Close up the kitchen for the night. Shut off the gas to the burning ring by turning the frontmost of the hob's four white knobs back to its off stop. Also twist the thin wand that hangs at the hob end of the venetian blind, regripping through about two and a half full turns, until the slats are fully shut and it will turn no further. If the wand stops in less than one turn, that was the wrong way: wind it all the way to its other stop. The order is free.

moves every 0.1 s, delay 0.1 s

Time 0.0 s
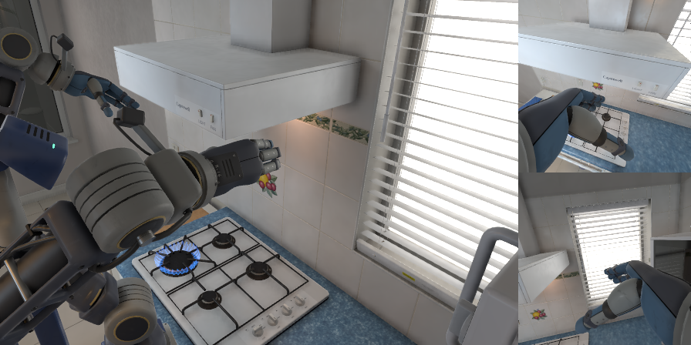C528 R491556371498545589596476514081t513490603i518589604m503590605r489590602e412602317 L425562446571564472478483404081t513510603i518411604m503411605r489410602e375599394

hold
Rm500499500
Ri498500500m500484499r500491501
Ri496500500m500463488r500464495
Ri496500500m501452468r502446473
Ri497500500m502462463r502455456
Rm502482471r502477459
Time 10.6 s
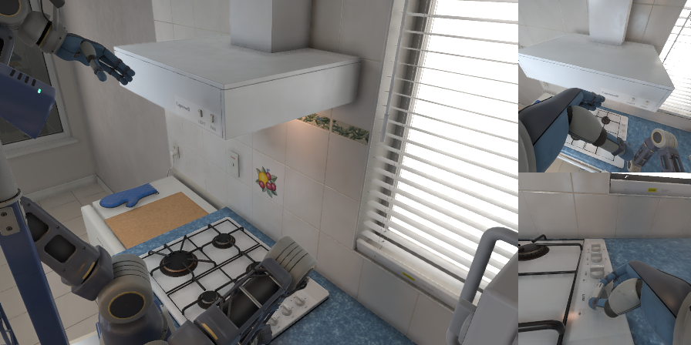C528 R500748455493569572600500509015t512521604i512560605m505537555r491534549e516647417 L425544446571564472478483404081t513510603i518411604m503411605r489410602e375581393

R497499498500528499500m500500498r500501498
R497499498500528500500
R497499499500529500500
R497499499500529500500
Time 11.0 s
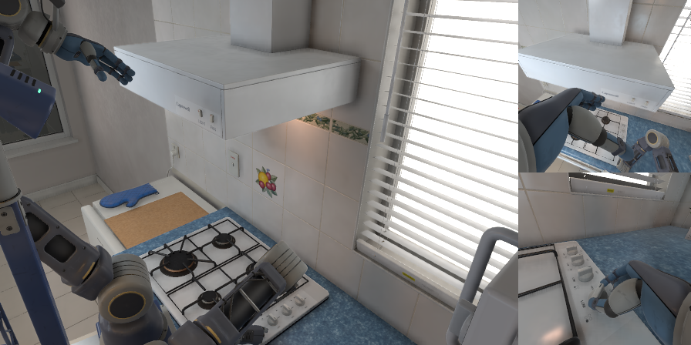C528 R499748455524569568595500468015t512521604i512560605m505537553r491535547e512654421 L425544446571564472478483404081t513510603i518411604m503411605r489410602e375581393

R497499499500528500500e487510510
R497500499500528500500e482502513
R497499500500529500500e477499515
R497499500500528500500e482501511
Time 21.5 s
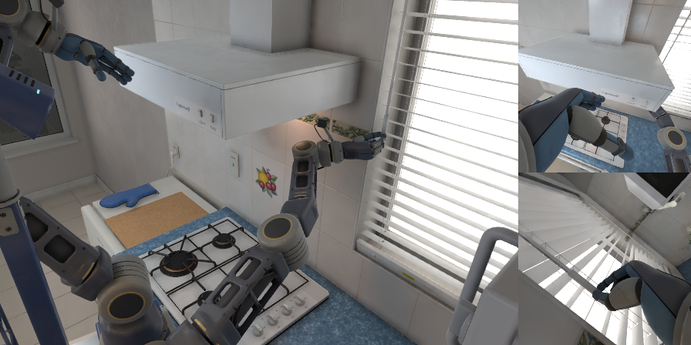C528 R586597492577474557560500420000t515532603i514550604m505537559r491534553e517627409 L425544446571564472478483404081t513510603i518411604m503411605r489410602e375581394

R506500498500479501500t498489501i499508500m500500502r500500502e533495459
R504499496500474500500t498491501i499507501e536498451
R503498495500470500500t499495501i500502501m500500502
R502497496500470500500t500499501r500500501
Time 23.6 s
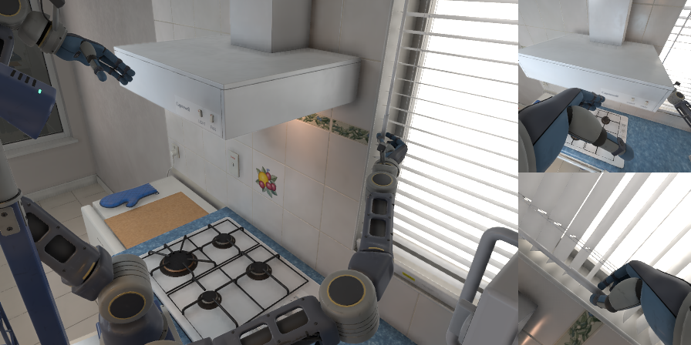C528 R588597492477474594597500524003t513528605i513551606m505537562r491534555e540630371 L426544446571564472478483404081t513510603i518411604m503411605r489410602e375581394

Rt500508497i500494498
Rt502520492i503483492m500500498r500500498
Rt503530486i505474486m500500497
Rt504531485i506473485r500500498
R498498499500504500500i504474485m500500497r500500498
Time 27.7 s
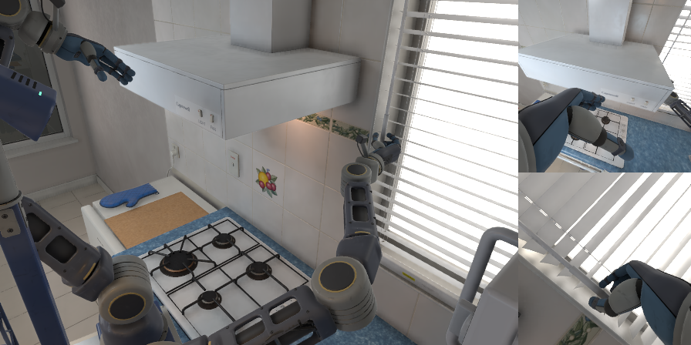C528 R588597492494479598600500506011t512523604i513557605m506536560r491534555e538625370 L426544446571564472478483404081t513510603i518411604m503411605r489410602e375581394

R502500499505479500500m500500502
R500500499503488500500
R499500500501496500500
hold
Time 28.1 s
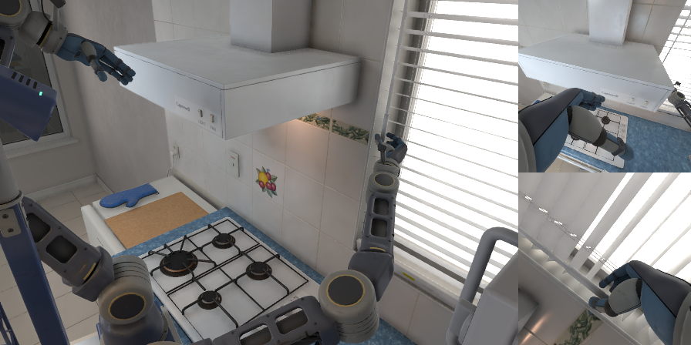C528 R588597492475475593597500526011t512523604i513557605m506536562r491534555e540630371 L426544446571564472478483404081t513510603i518411604m503411605r489410602e375581394

hold
Rt500504500i500495500
hold
Ri500495500
Rt500503501i501494500
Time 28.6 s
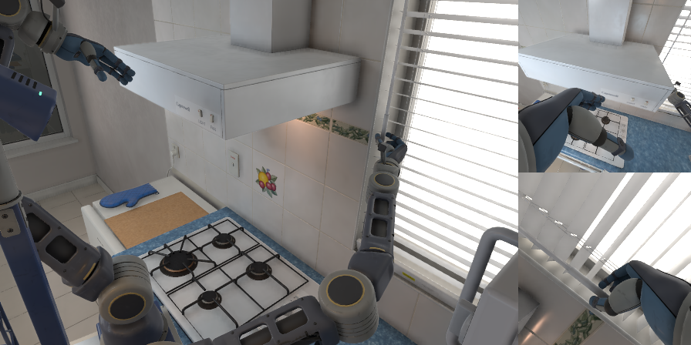C528 R588597492475474593597500526006t512526604i513553605m506536562r491534555e540630371 L426544446571564472478483404081t513510603i518411604m503411605r489410602e375581394

Ri501494500
R498498499t500503500i500500499
Rt500505500i500500499
Rt500506499
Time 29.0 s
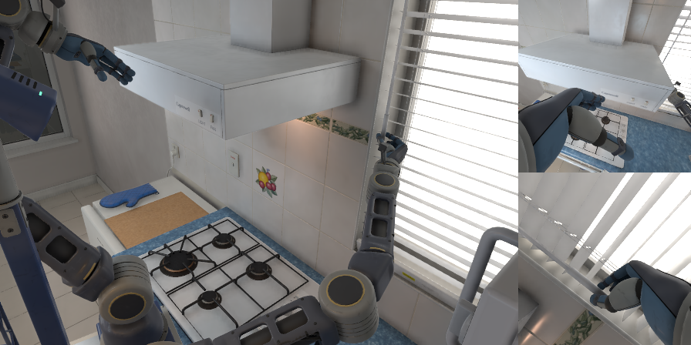C528 R588597492475475593597500526003t512528605i513552606m506536562r491534555e540630371 L426544446571564472478483404081t513510603i518411604m503411605r489410602e375581394

Rt500502500
R499499499t501511496i502486496m500500499r500500499
Rt503521491i505476490m500500497r500500497
Rt504528485i506470484
R498499499500501500500m500500497
R498499499500508500500t504528485i506471484m500500497r500500498
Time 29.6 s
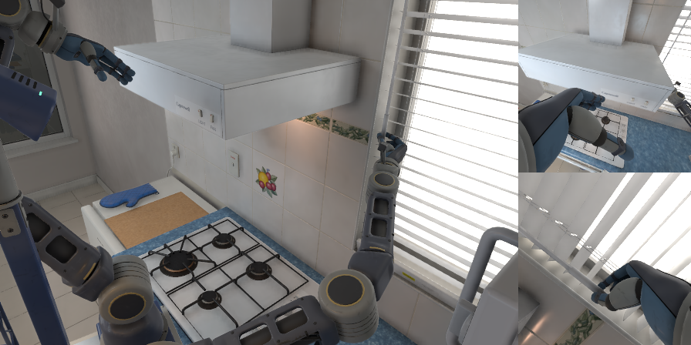C528 R588597492475475593597500525000t513531604i513550605m506536560r491534553e540630371 L426544446571564472478483404081t513510603i518411604m503411605r489410602e375581394

R497499498500516500500r500500498
R496499498500522500500m500500497r500500498e501504505
R495499499500527500500e497502512
R494499499501529500500m500500497r500501498
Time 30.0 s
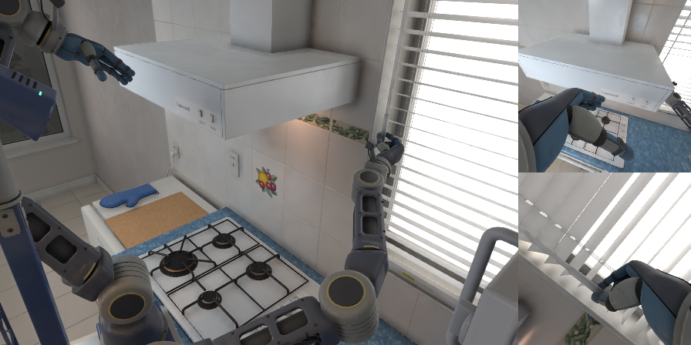C528 R588597492500475597600500500000t513531604i513550605m506536556r491534551e539631373 L425544446571564472478483404081t513510603i518411604m503411605r489410602e375581394

R494498499501529500500
R495498500500529500500
R495499500500529500500m500501498r500501498
R495499500500529500500
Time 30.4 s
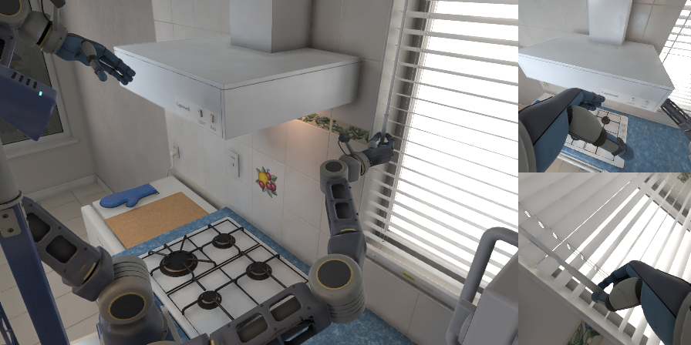C528 R587597492540474588591500458000t513531604i513550605m506536554r491535549e533628387 L426544446571565472478483404081t513510603i518411604m503411605r489410602e375581394

R495498501500529500500
R496498501500528500500
R496499501500526500500
R496499500501521500500
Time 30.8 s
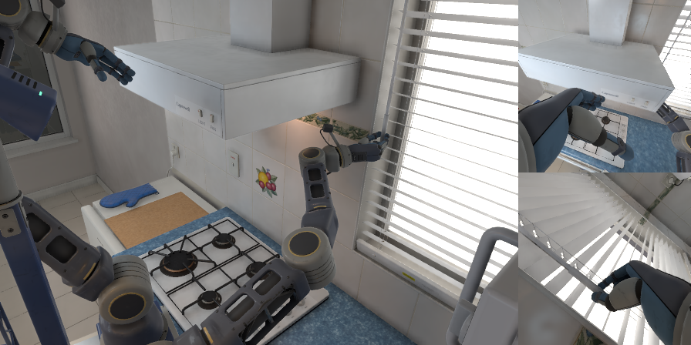C528 R587597493573475564566500425000t513531604i513550605m506537553r491535547e519628408 L426544446571564472478483404081t513510603i518411604m503411605r489410602e375581394

R497498500501515500500
R498498500500511500500
R498499498500507499500
R498499498
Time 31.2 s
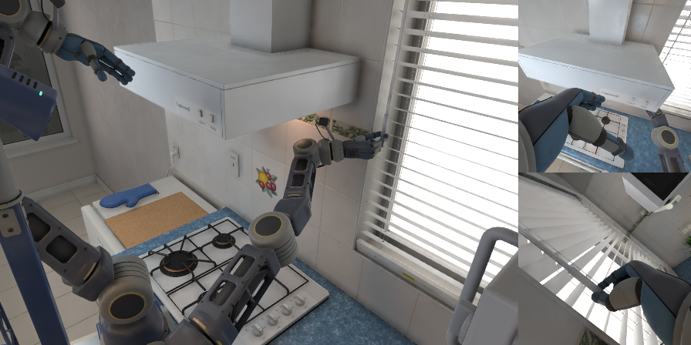C528 R587597493585474547548500412000t513531604i513550605m506537553r491535547e502632423 L425544446571564472478483404081t513510603i518411604m503411605r489410602e375581394

hold
hold
R500498499500496500500t503526488i505474487r500501499
R500499498500491500500t501512496i502488496
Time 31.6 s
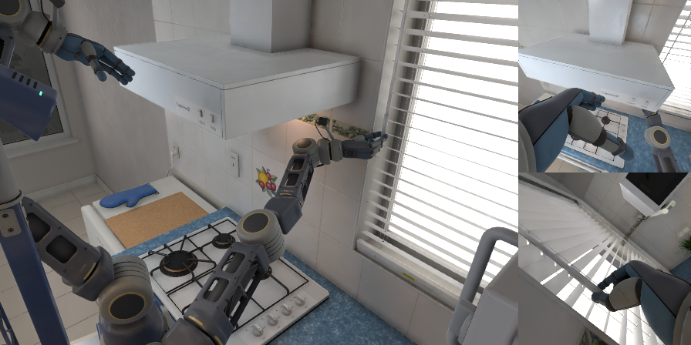C528 R586597493585474546548500412000t513531604i513550605m506537553r491535547e504632422 L425544446571564472478483404081t513510603i518411604m503411605r489410602e375581394

R500499496500485500500t500499500i500501500r500499500
R501499496500481500500t500497500i500502500r500499501e546493454
R502499496500479500500t500496500i500504500e540498455
R502499496500475500500t501492500i500505500m500499502r500499503
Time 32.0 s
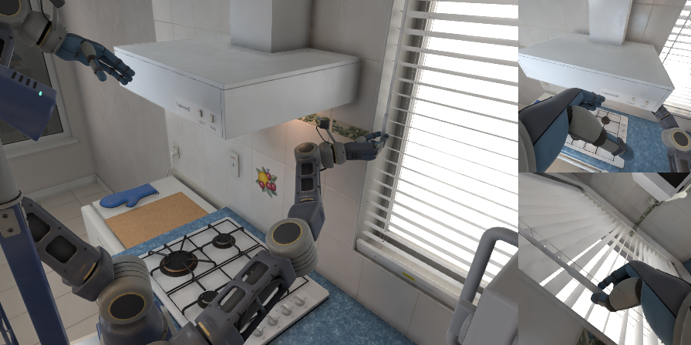C528 R587597492572474564566500425004t512529604i513553605m506537553r491535547e524628402 L425544446571564472478483404081t513510603i518411604m503411605r489410602e375581394

R503499497500471500500t500493500i499505500m500500505r500499505
R503499497500470500500t500496500i499502500m500500505
R503499497500469500500m500500505r500499505
R503499497499469500500i500499500m500500502
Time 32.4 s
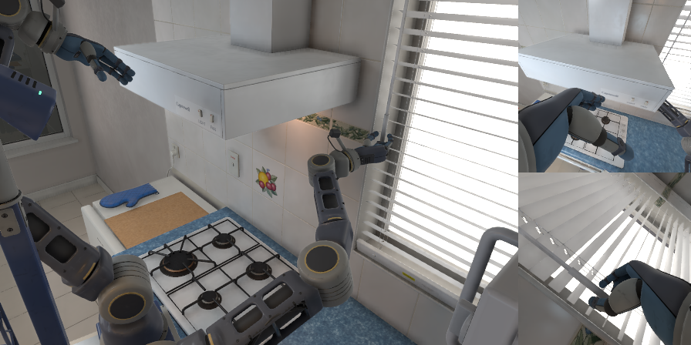C528 R587597492540474588591500459012t513522604i512557605m506537557r491534552e536628382 L426544446571564472478483404081t513510603i518411604m503411605r489410602e375581394

R503498497499470500500m499500502r500500503
R503499499500470500500m499500502
R503499499500470499500
R503499499500474499500m500500502
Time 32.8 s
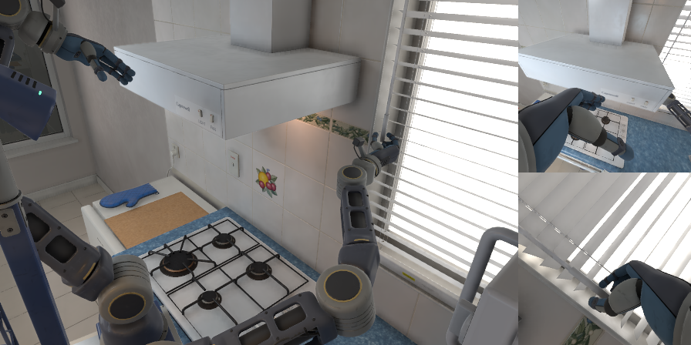C528 R588597492497474597600500503012t513522604i513557605m505537560r491534555e540630371 L426544446571564472478483404081t513510603i518411604m503411605r489410602e375581394

R502498499500479500500m500500502
R499498500500488500500
hold
R499500499500499500500m500500501
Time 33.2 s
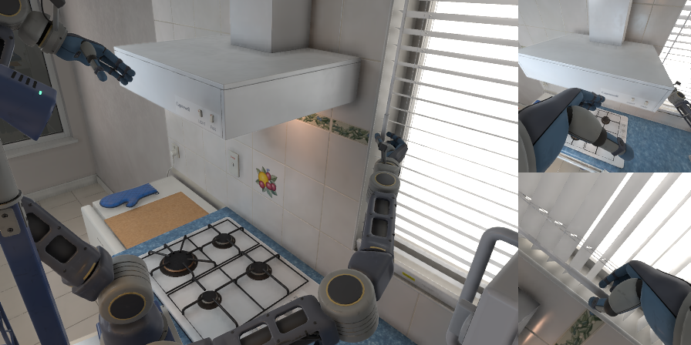C528 R588597492474474593596500527012t513522604i513557605m505536562r491534555e540630371 L426544446571564472478483404081t513510603i518411604m503411605r489410602e375581394

hold
R499499499
Rt500505500i500495500
hold
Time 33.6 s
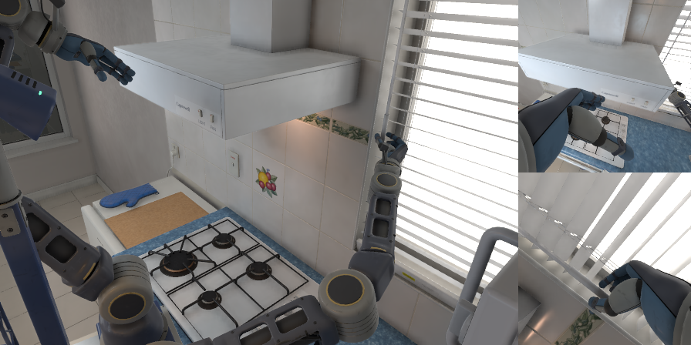C528 R588597492473474593596500528011t513522604i513556605m505536562r491534555e540630371 L426544446571564472478483404081t513510603i518411604m503411605r489410602e375581394

Ri500494500
Rt500504500i501494500
Rt500504500i500499500
Rt500504500
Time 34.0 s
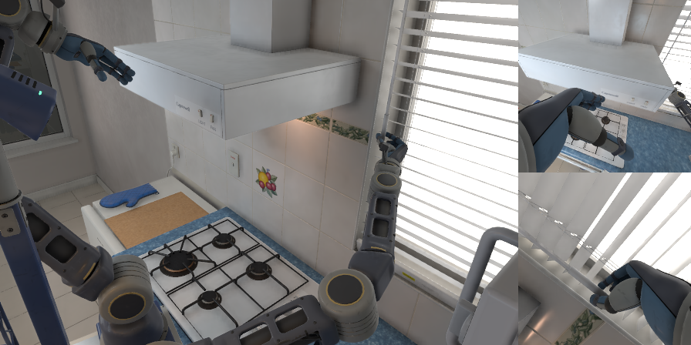C528 R588597492473474593596500528004t513528604i513552606m505536562r491534555e540630371 L426544446571564472478483404081t513510603i518411604m503411605r489410602e375581394

Rt500500499i501496499
Rt501511496i503484495m500500499r500500499
Rt502521490i505473488m500500497r500500497
Rt503528486i506468483
R497498499500502500500m500500497
R497499499500508500500m500500497r500500498
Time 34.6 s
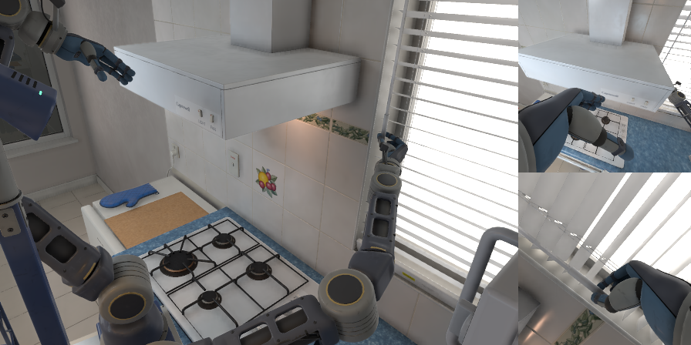C528 R588597492474474593596500527000t513530603i513549606m505537560r491534553e540630371 L426544446571564472478483404081t513510603i518411604m503411605r489410602e375581394

R496499499500516500500r500500498
R495499499500523500500i506470483m500500497r500500498e501507504
R494499499500527499500r500500498e498504512
R493499500500529499500
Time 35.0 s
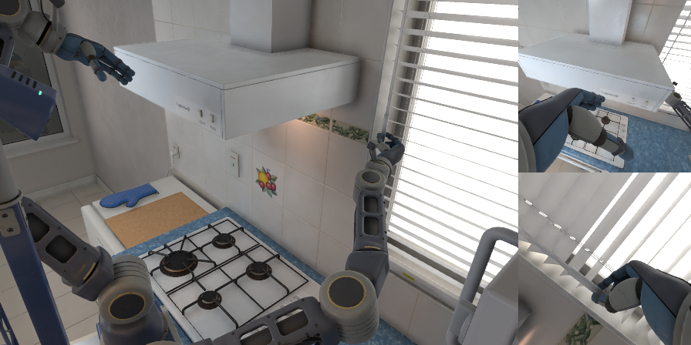C528 R588597492499474597600500501000t513531604i513549606m505537557r491534551e540631373 L425544446571564472478483404081t513510603i518411604m503411605r489410602e375581394

R493499500500530500500t504526487m500500498r500501498
R494498501500530500500
R494498501500530500500
R494498501501530500500m500501498r500501498
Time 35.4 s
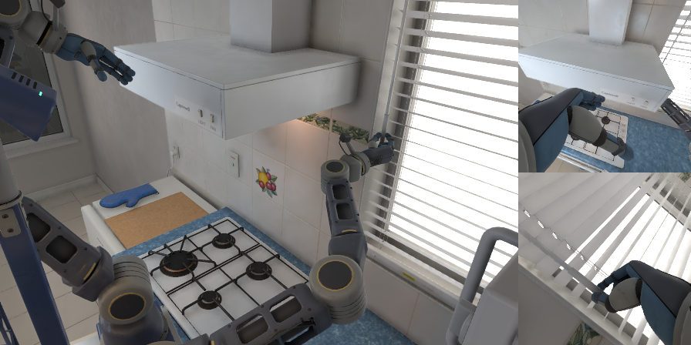C528 R587597492540475588591500459000t513531604i513549606m505537555r491535549e533628386 L426544446571565472478483404081t513510603i518411604m503411605r489410602e375581394

R494498502501530499500
R495498502500528499500
R495498502500526500500
R496498501500521500500
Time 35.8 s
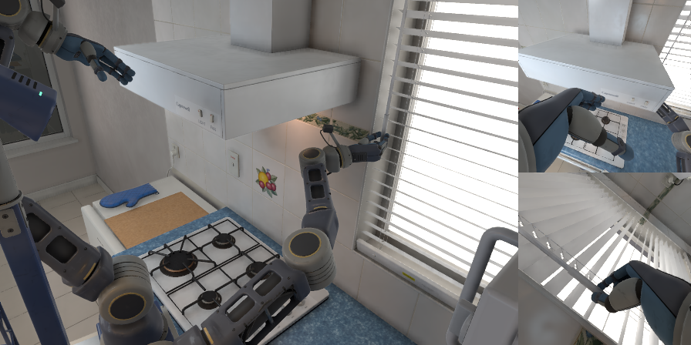C528 R587597492572474564566500425000t513531604i513549606m505538553r491536547e519628408 L426544446571565472478483404081t513510603i518411604m503411605r489410602e375581394

R497498501500515500500
R498498501500511500500
R497499499500508500500
R496499498500504499500
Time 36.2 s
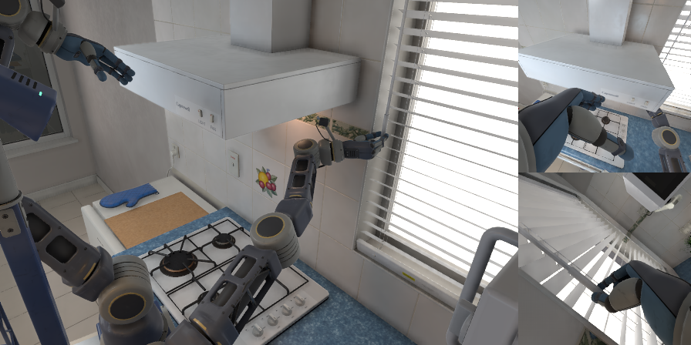C528 R587597493584475547549500413000t513531603i513550606m505538553r491536547e503632423 L425544446571564472478483404081t513510603i518411604m503411605r489410602e375581394

hold
hold
R500498500501497500500t503524489i506473486
R500498499500492500500t501511496i502487495
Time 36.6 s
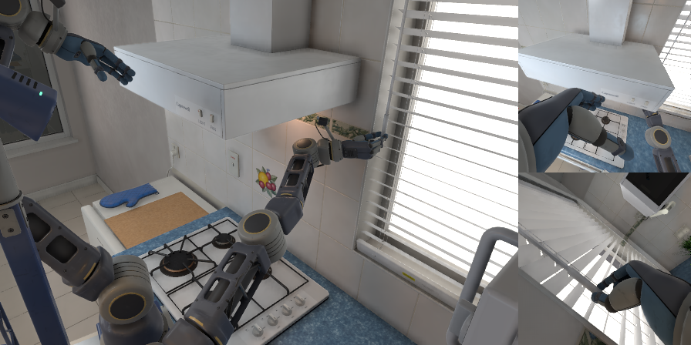C528 R586597493585474546547500412000t513531604i513549606m505538553r491536547e503632423 L425544446571564472478483404081t513510603i518411604m503411605r489410602e375581394

R500498498500486500500t500499500i500501500
R501498497500482500500t500497500i500502500e547493455
R501499496500480500500t500495500i500504500
R502499496500477500500t500493500i500505499m500500502r500499503
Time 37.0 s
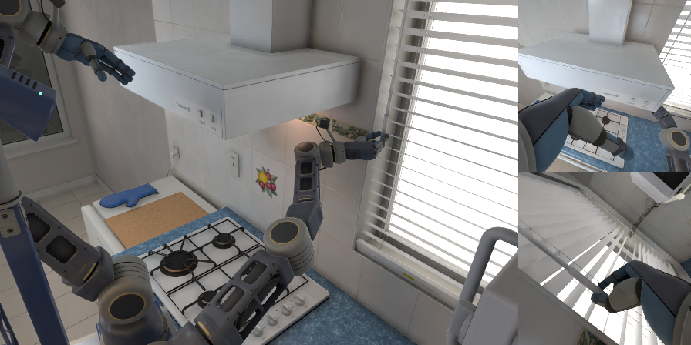C528 R587597493574474563565500424004t513529604i513553606m505538553r491536547e523629404 L426544446571564472478483404081t513510603i518411604m503411605r489410602e375581394

R502498496500472500500t500494501m500499505r500498505
R503498496500470500500m500499504r500498506
R503499496500469499500t500499501i500501500m500498504r500499505e526505453
R503499497500469500500i500499500m500499504r500500504e521509459
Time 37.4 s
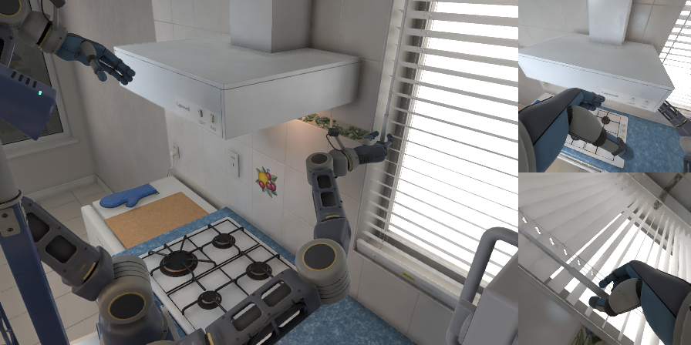C528 R587597492542474587590500456012t513522604i513557605m505537557r491534552e535628383 L426544446571564472478483404081t513510603i518411604m503411605r489410602e375581394

R504498497500469500500
R504498498500469500500
R504499498500469500500m500500502
R503499498500472499500
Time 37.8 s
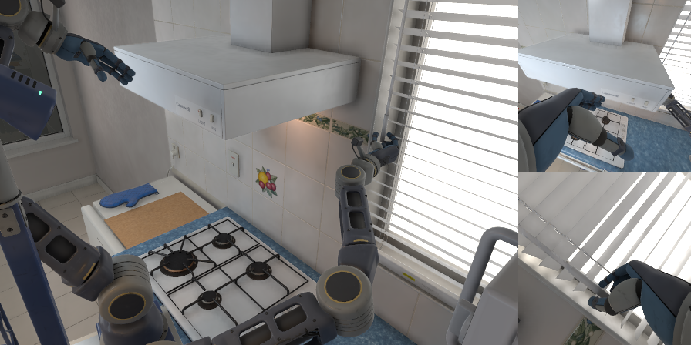C528 R588597492499474597600501501011t513523605i513556605m505536561r491534555e540631372 L426544446571564472478483404081t513510603i518411604m503411605r489410602e375581394

R503499499500476499500m500501501
R500499499500485499500m500501501
R498498499
R499499499500499500500
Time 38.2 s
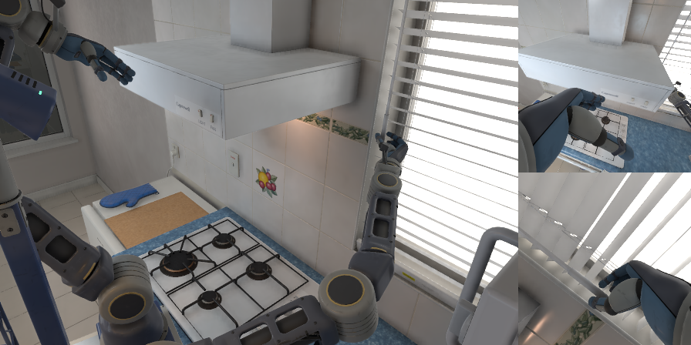C528 R588597492472474592596500529011t513523605i513556605m505536562r491534555e540631372 L426544446571564472478483404081t513510603i518411604m503411605r489410602e375581394

hold
Rt500505500i500497500
Rt500506500i500496500
Rt500506500i500496500
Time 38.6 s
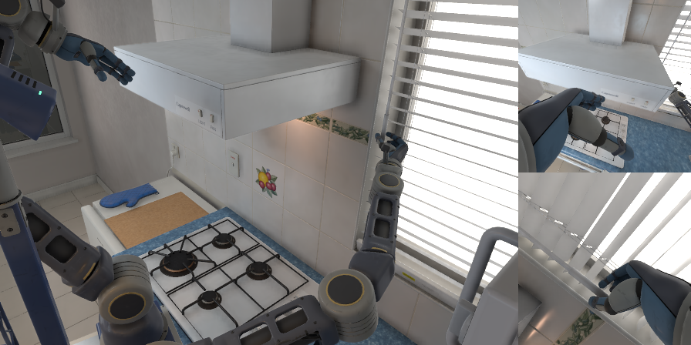C528 R588597492471474592596500530007t513526605i513554605m505537562r491534555e540631372 L426544446571564472478483404081t513510603i518411604m503411605r489410602e375581394

Rt500506500i500496500
Rt500505499i500496500
Rt500503499i500498500
Rt501514494i502487495m500500498r500500499
Rt503525489i505477489m500500497r500500497
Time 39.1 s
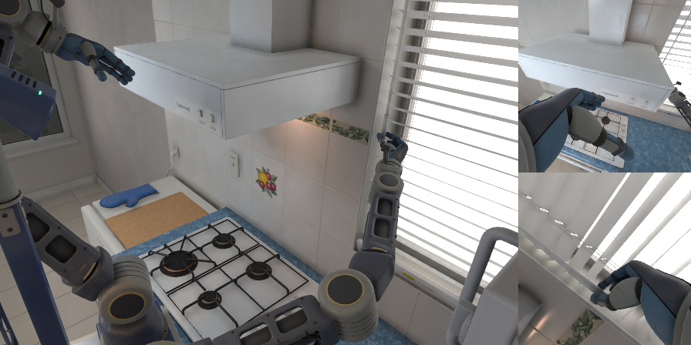C528 R588597492471474592596500530001t513530604i513551605m505537562r491534555e540631372 L426544446571564472478483404081t513510603i518411604m503411605r489410602e375581394

Rt504530485i506472485
R498499499500506500500m500500497
R496499499500514500500m500500497r500500498
R495499499500521500500r500500498
R494499499500527500500m500500497r500500498
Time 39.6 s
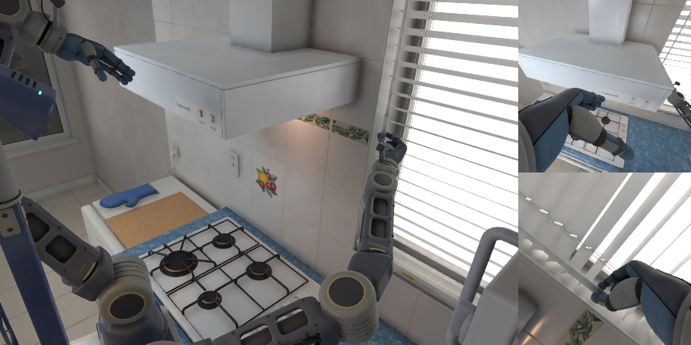C528 R588597492485474595599500516000t513531604i513550605m506537558r491534552e540632371 L426544446571565472478483404081t513510603i518411604m503411605r489410602e375581394

R494499499500529500500
R494499500500530500500m500500497r500501498
R494499500500530500500e487496533
R494499501500530500500
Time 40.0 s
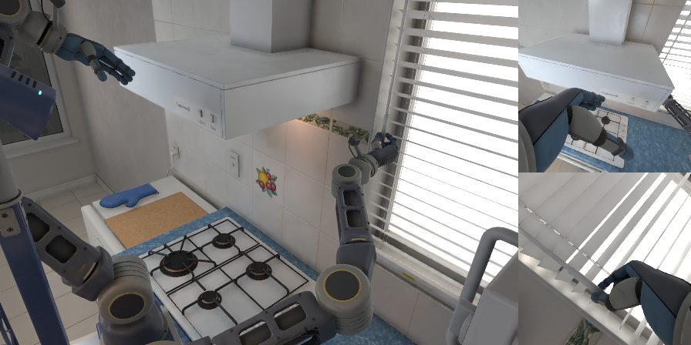C528 R587597492526474593596500473000t513531604i513550605m506537555r491534549e537630381 L426544446571565472478483404081t513510603i518411604m503411605r489410602e375581394

R495499501500531500500m500501498r500501498
R495499501500531500500
R495499502500529500500
R496499502501526500500
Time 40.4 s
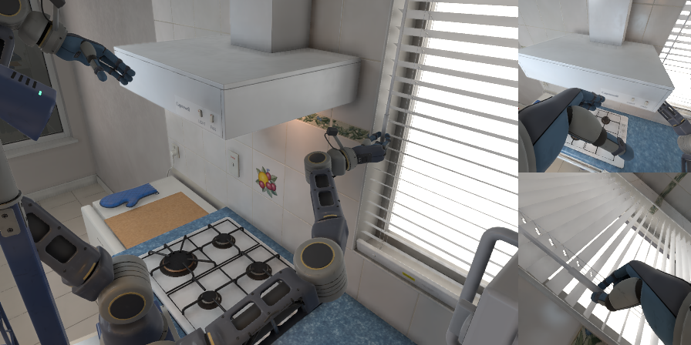C528 R587597492564474573575500434000t513531604i513550605m506538553r491536547e525629401 L426544446571565472478483404081t513510603i518411604m503411605r489410602e375581394

R496498501501522500500
R497498500500516500500
R498499501500512500500
R497499499500509500500
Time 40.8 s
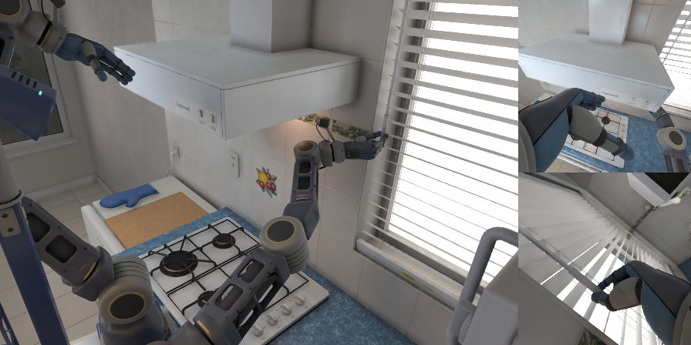C528 R587597493582474551553500415000t513531604i513550605m506538553r491536547e508631420 L426544446571565472478483404081t513510603i518411604m503411605r489410602e375581394

R497499498500505500500
hold
hold
R499499498
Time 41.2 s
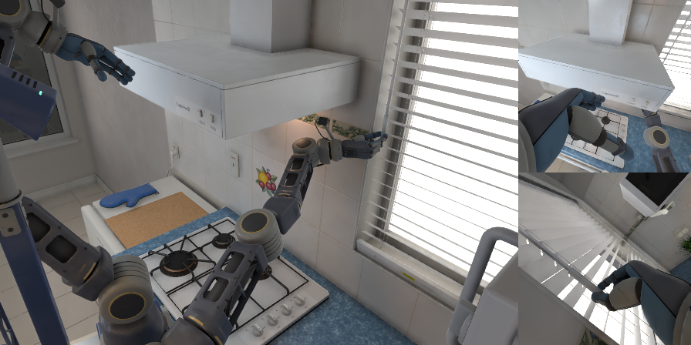C528 R586597493585474545547500412000t513531604i513550605m506538553r491536547e500633425 L425544446571564472478483404081t513510603i518411604m503411605r489410602e375581394

hold
hold
R501499499501497499500t502520491i504480491
R501499499501493498500t500506498i501494498
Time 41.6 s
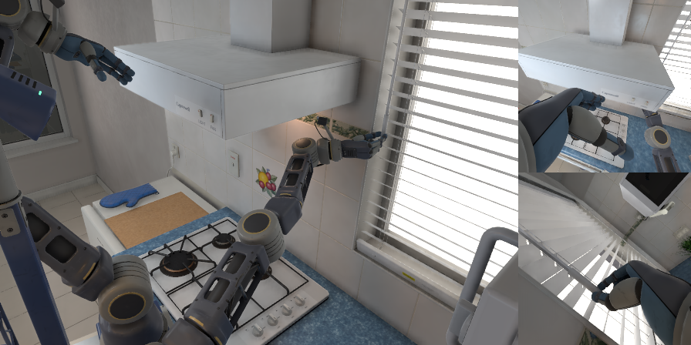C528 R586597493585474546547500412000t513532604i513550605m506538553r491536547e504632422 L425544446571564472478483404081t513510603i518411604m503411605r489410602e375581394

R502499498501488498500t500498500i500501500
R503499497501483498500t500496500i500503500
R503499497501480499500t500493500i500505500e541497457
R502499496501477499500t500492500i500506500m500500502r500499504
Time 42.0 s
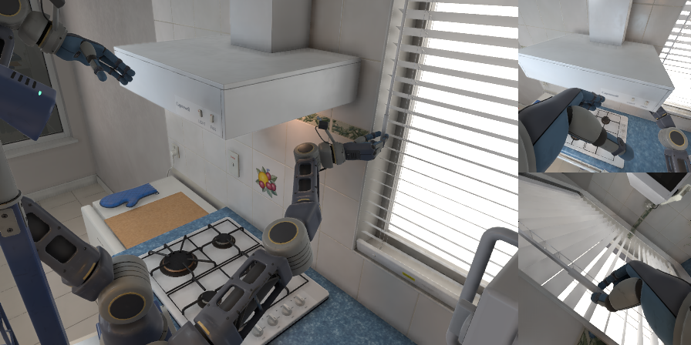C528 R587597493574471561564500423004t513529604i513553605m506538553r491536547e522630405 L426544446571564472478483404081t513510603i518411604m503411605r489410602e375581394

R502498496501472499500t500493500m500498506
R503498495501469499500t500497500i500501500m500499507r500499505
R503498496501469500500m500499506r500499505
R503499497500469500500m500500505
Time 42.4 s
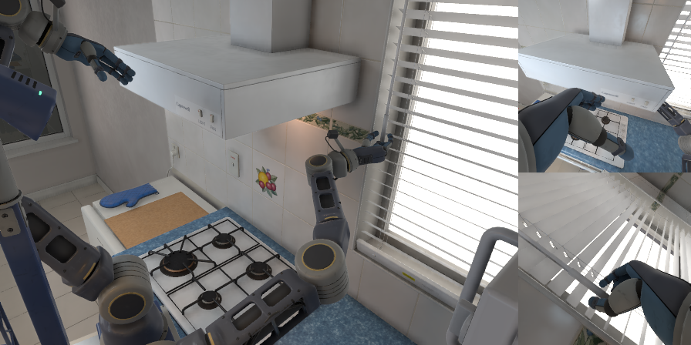C528 R587597492543469585589500455012t513522604i513557605m506536558r491534552e535629384 L426544446571564472478483404081t513510603i518411604m503411605r489410602e375581394

R503499497499469500500m500500502e517508464
R503499497498469500500m500500502r500500501
R504499498498469500500r500500501
R504499499497471499500
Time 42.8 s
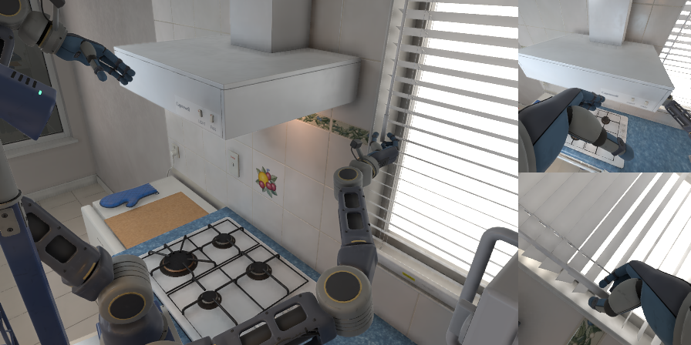C528 R588597492501471596600500499012t513522604i513557605m506536562r491534555e540632372 L426544446571564472478483404081t513510603i518411604m503411605r489410602e375581394

R503499499497474499500
R500498499498483499500
R498498499499492499500
hold
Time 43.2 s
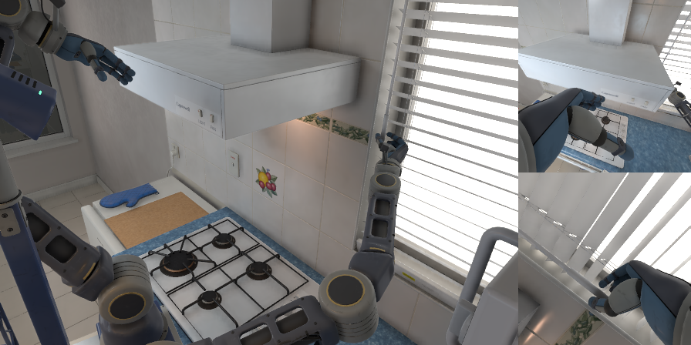C528 R588597492471474592595500530011t513522604i513556605m506536562r491534556e540630372 L426544446571564472478483404081t513510603i518411604m503411605r489410602e375581394

R499499499500500500500
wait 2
Rt500504500i500497500
hold
Ri500497500
